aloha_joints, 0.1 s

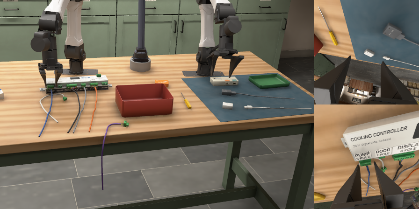R joints -20 -2 124 46 83 -29, 312 -389 44, 25 5 -97, -19 98 0, 36. L joints -5 -20 127 43 84 0, 327 304 107, 51 -6 -86, -3 100 -9, 75. Camera 1971 -198 762, -89 13 -43, 12 99 6
[-0.083, -0.353, 2.219, 0.742, 1.467, 0.001, 1.00, -0.341, -0.037, 2.157, 0.798, 1.440, -0.514, 0.47]

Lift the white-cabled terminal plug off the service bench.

[-0.083, -0.353, 2.219, 0.742, 1.467, 0.001, 1.00, -0.288, -0.074, 2.138, 0.813, 1.482, -0.468, 0.40]
